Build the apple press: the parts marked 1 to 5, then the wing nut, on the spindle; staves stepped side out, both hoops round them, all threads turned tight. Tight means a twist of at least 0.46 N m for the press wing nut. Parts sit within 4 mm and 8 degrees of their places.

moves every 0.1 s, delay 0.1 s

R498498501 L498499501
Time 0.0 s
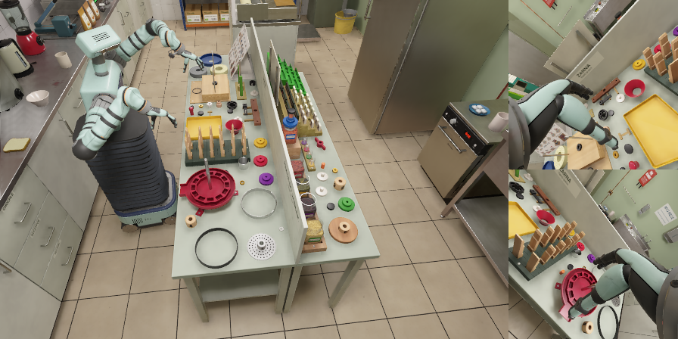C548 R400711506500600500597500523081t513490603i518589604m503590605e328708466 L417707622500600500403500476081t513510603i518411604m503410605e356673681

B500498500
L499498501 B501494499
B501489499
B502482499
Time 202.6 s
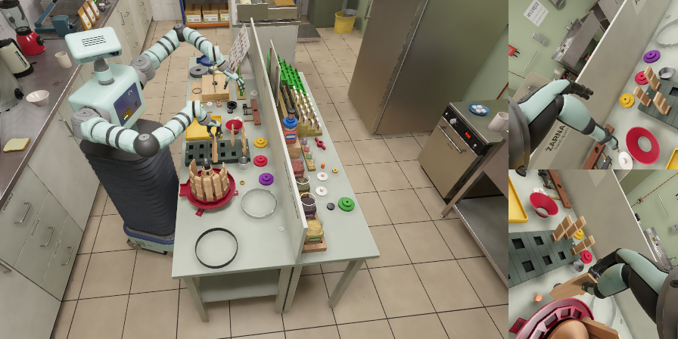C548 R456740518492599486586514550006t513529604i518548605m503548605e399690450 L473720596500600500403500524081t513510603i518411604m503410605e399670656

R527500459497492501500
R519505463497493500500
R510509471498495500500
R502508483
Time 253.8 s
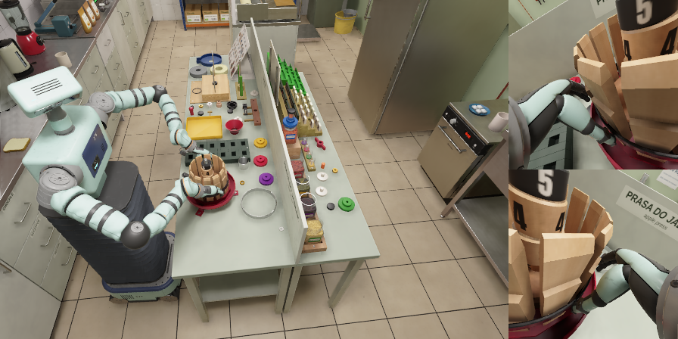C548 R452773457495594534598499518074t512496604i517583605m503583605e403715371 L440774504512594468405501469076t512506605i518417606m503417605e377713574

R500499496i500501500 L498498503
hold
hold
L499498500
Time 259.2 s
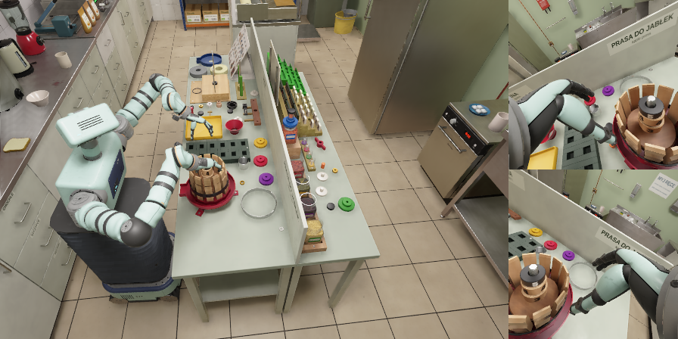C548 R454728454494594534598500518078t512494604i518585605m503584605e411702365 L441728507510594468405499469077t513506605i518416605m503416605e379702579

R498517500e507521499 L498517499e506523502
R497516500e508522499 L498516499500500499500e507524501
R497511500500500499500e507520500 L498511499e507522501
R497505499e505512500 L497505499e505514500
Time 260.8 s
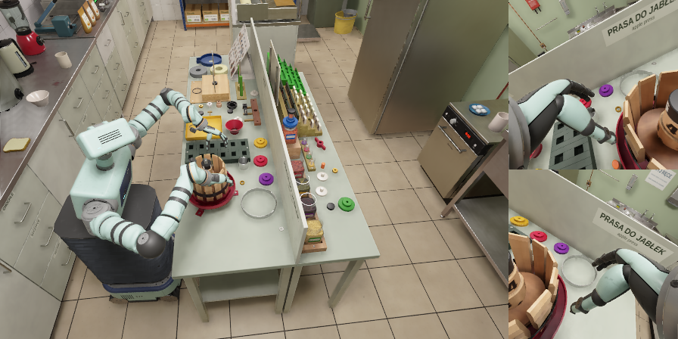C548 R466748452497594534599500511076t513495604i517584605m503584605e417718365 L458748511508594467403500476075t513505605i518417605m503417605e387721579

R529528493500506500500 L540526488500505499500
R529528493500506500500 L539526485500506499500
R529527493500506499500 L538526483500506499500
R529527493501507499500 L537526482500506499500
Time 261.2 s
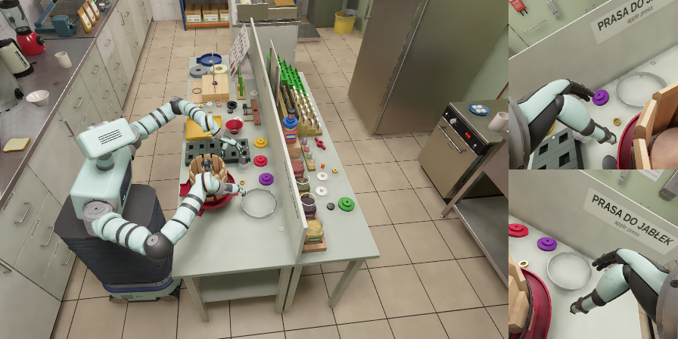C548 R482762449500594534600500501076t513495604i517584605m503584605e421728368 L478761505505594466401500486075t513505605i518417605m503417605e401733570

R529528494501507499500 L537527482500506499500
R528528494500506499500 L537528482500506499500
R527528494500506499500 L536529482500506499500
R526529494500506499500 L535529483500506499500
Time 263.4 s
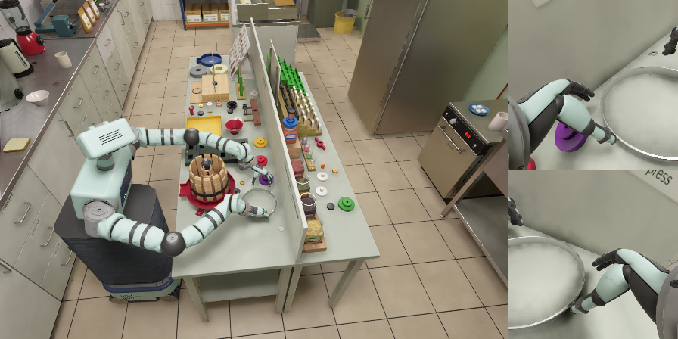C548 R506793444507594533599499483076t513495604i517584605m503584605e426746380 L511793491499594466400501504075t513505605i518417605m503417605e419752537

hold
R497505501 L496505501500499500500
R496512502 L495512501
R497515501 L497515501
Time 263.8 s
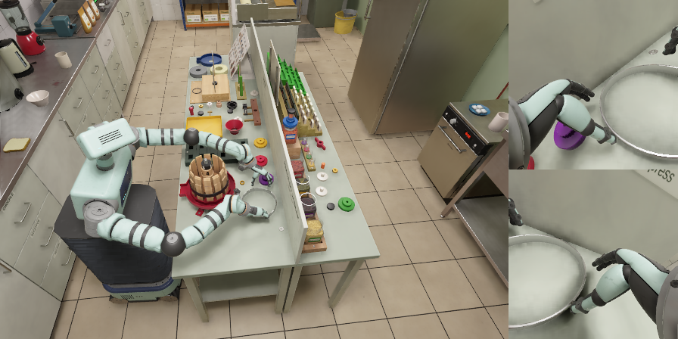C548 R506796445506594533599499484076t513495604i517584605m503584605e426748381 L510796491500594466400501504075t513505605i518417605m503417605e419754537

R499515500 L498514500
R499510501 L498510499
R498504501 L498504498
R498500503e502499506 L497500497
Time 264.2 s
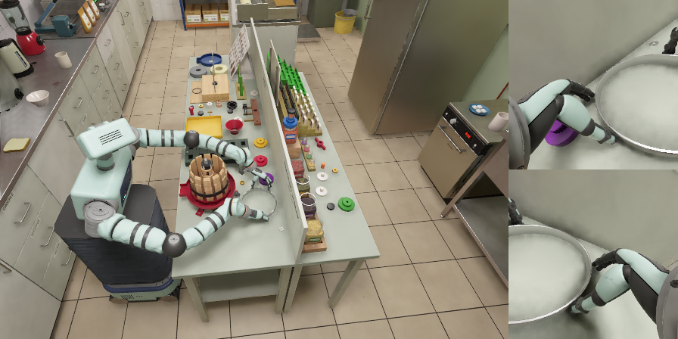C548 R506801445507594533599499483076t513495604i517584605m503584605e426751381 L511801490499594466400501504075t513505605i518417605m503417605e419756536

R499499505t500502500i500498500m500498500 L497498495t500498500i500502500m500502500
R500498506i500499500m501500500 L497498494t500499500i500501500m500501500
R499498506 L497498494
L497498495
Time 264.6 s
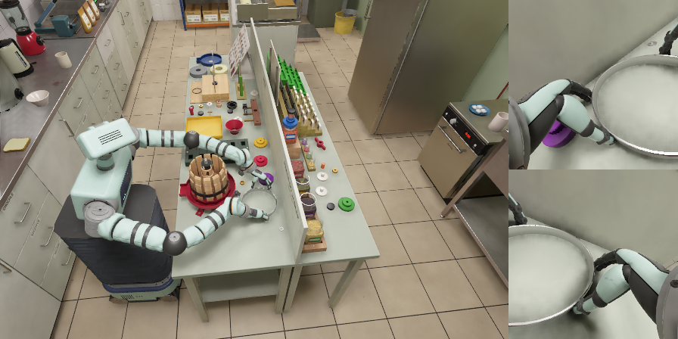C548 R506801447507594533599499483075t509496604i516584605m504584605e427750383 L510801489500594466400501503075t510504604i516417605m503418605e419756535

Rt504502501
hold
hold
R498486504 L496486496
R496473505 L494472496
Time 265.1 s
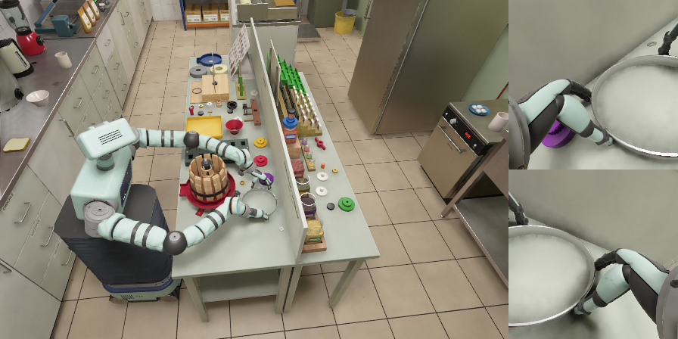C548 R506799447506594533599499483075t508496604i516584605m504584605e427749383 L510799489499594466400501503075t508504604i515416605m503418605e419756536

R492458505 L491458497e501480508
R489449505 L488449497e501475509
R487444504 L486444497e500474508
R486444505 L486444498e500475506
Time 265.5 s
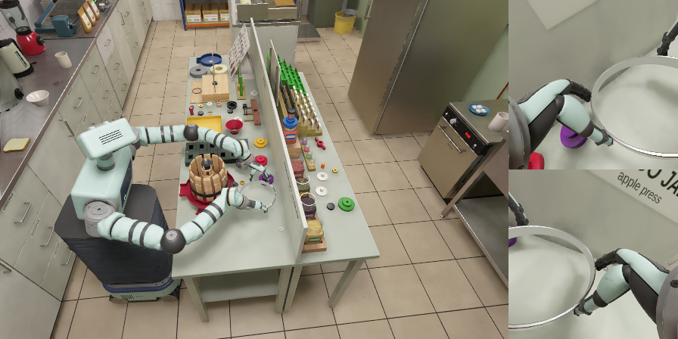C548 R503780447507594533599499483075t507496604i515584605m504584605e427739380 L507780489500594466400501503075t508504604i515416605m503418605e419746542

R486445505 L486445498e499475505
R485445505 L485445498
R484445505 L483444499
R481445506 L480445500
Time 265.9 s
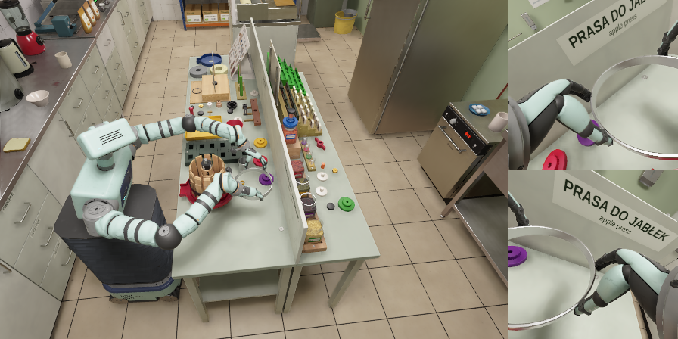C548 R497757448507594533599499483075t507496604i515584605m504584605e425727378 L501757490500594466400501503075t507504604i515416605m503418605e417734546

R477447507 L477447500
R474449508 L473449502
R468455510 L467454504
R461462513e491473499 L461461506
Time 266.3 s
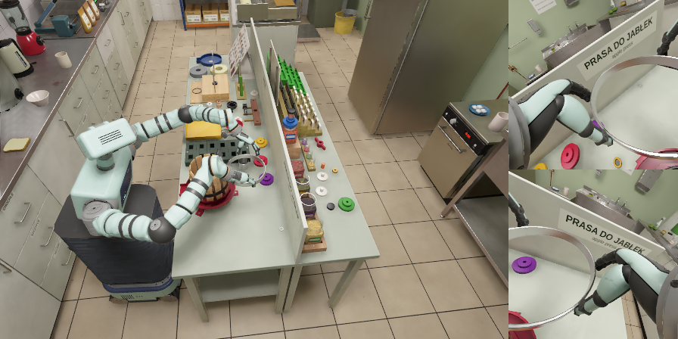C548 R487737450507594533599499483075t507496604i515584605m504584605e422715378 L490737492500594466400501503075t507504604i515416605m503418605e413724552

R454472515 L454471508499501500500
R449481515 L448480510
R446491516 L446491510
R446499516 L447500510
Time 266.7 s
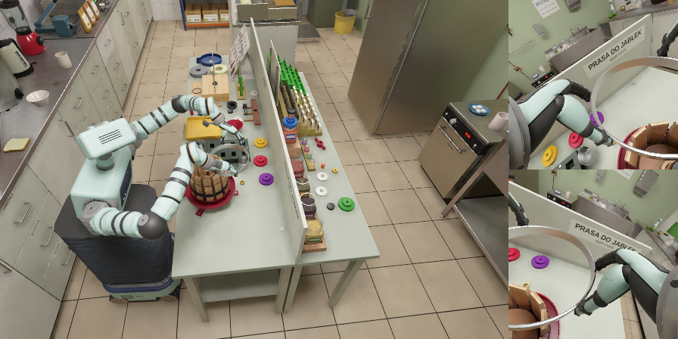C548 R466729456508594533599498483076t506496604i515585605m504584605e417705375 L470729497501594466400502503075t507504604i514416605m503418605e402719565

R449508515 L448509509
R453517513 L452516508
R465523510 L465523505
R479526507 L478526502
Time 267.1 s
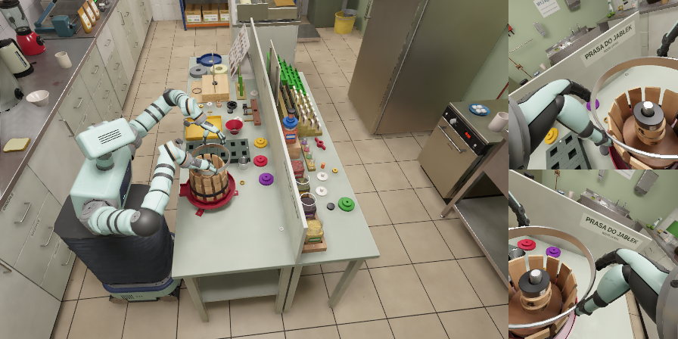C548 R447736460508594533598498483076t506496604i515585605m504584605e415702375 L451736501501594466400502503076t507505604i514415604m503418605e390720577

R491519504 L490519499
R496510502 L496509497
L497502496
hold
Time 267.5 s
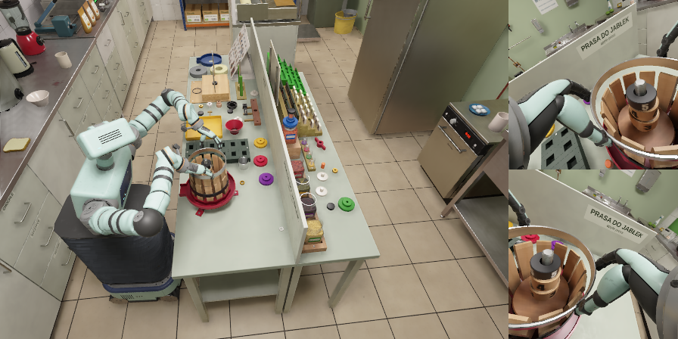C548 R445743461507594533599499483076t506496604i515585605m504584605e416703375 L449742502500594466400501503076t507505604i514415604m503418605e388722579

hold
hold
R499498501
hold
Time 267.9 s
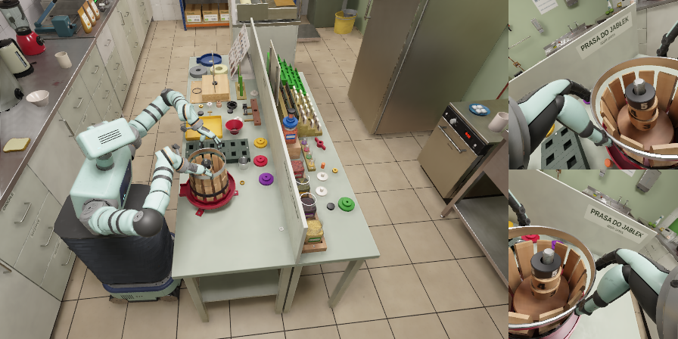C548 R445742461507594533599499483076t506496604i515585605m504584605e416703375 L449742502500594466400501503076t507505604i514415604m503418605e388722579

hold
hold
R498503501 L497503496
R498509501 L497509496
R498511501 L497511496
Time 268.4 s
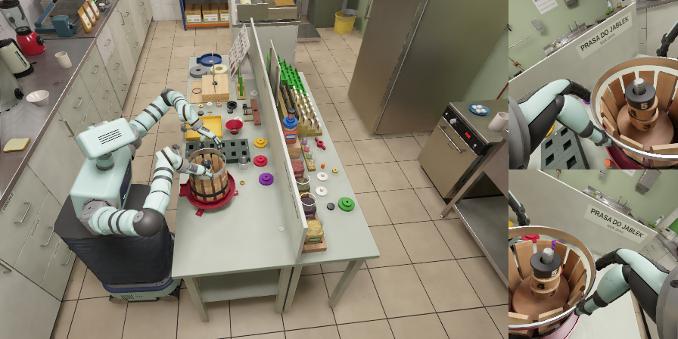C548 R445743461507594533599499483076t506496604i515585605m504584605e416703375 L449743501500594466400501503076t507505604i514415604m503418605e388722579

R498512501 L498512496
R498516501 L498516496
R498519501 L497519497
R499517501 L498517498
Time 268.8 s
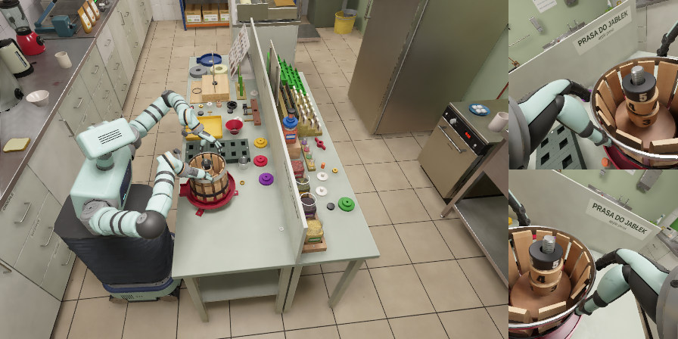C548 R444750461507594533599499483076t506496604i515585605m504584605e417707375 L449750501500594466400501503076t507505604i514415604m503418605e387725580

R499511501 L498511498
R498505500 L498505497
hold
L498499497
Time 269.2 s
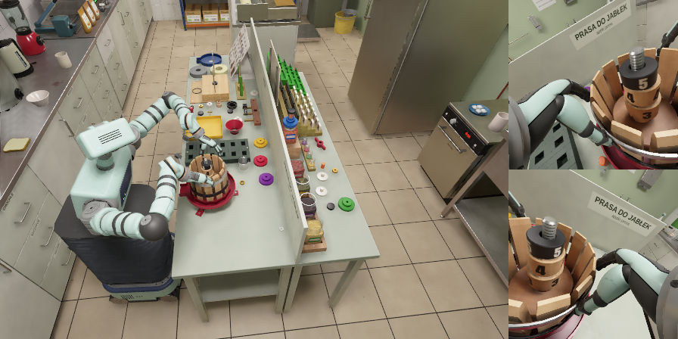C548 R444756460507594533599499483076t507496604i515585605m504584605e419710375 L448756501500594466400501503076t508505604i515415604m503418605e387727581

hold
L499499498
R499499498 L499499501
R499499494i502498501 L499499505i502503501
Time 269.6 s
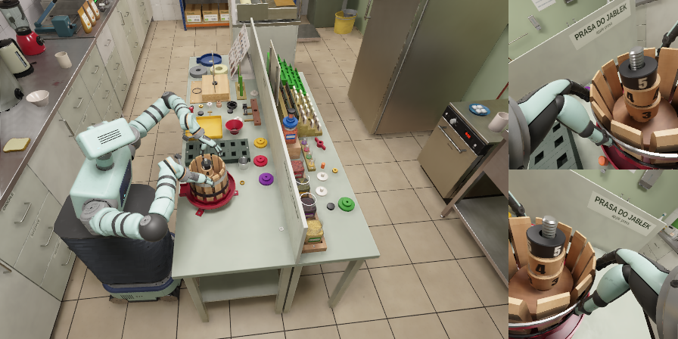C548 R444756460506594533599499483076t509496604i516584605m504584605e419710374 L448756502500594466400501504076t509505604i516416605m503418605e386727581

R498499493t504501501 L499499505i502502501m500499500
R498499493t502499500i501500500 L500498505t502500500i501500500m500498500
R498498495t501497500i501501500 L500498504t501502500i501498500
R499498496 L499498502i500498500
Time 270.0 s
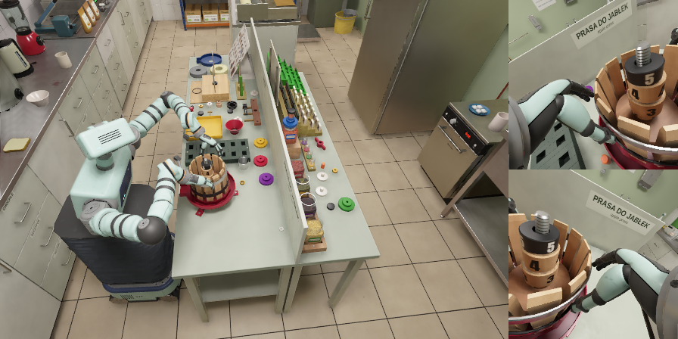C548 R444756457506594533599499483076t512495605i518583605m504584605e418710372 L449756504500594465400501504076t513505604i518417605m503416605e385727582

Ri500501500 L499498501
hold
hold
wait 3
L499498498
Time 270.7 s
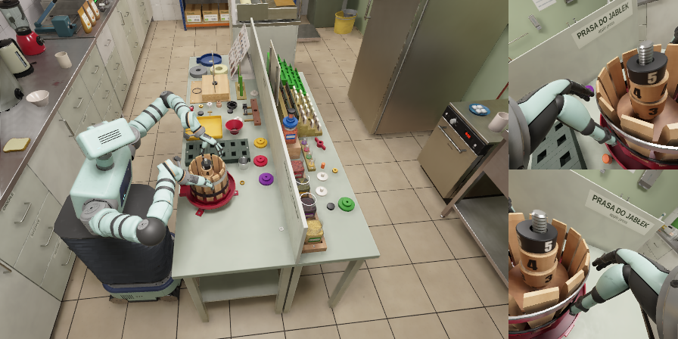C548 R444756457507594533599499483078t513494605i518584605m504584605e418710371 L449756505500594465400501504078t513506604i518415605m503416605e384727582

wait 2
L499499499
hold
R498493497 L499492502
R497483493 L499481507
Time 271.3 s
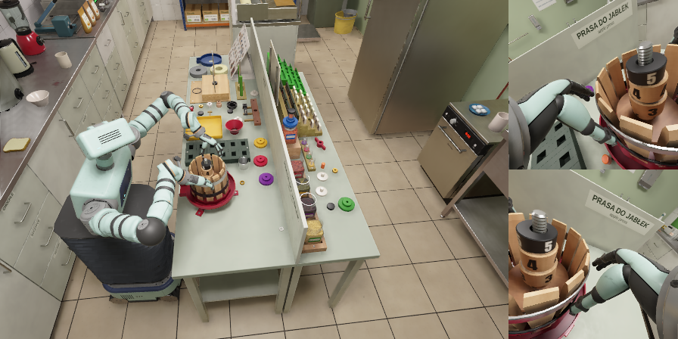C548 R444756457506594533599499483078t513494605i518584605m504584605e417710371 L449756504500594465400501504078t513506604i518415605m503416605e384727582

R498476483499501500500 L498471515503501500500
R499474470498503501500 L496465527506503500500
R500475460496504501500 L494464535509504499500
R502477455494504501500 L493465540511505499500
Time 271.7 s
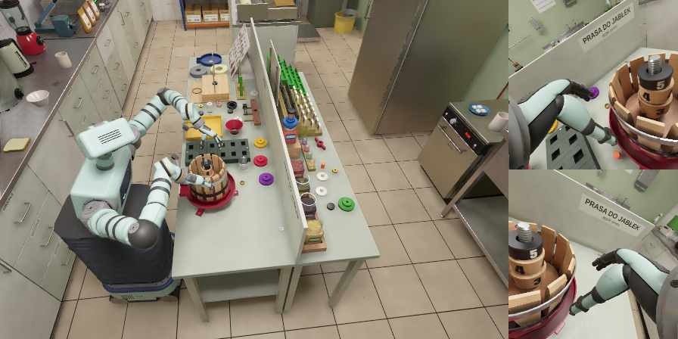C548 R444746447507595531598499481078t513494605i518584605m504584605e409705362 L448743514499596471400501507078t513506604i518415605m503416605e378721584

R503480453494505502500 L492468542512505499500
R503481454493506502500 L492470544512506499500
R503480454493507502500 L492471544512506499500
R503480453493507503500 L492471543511505499500
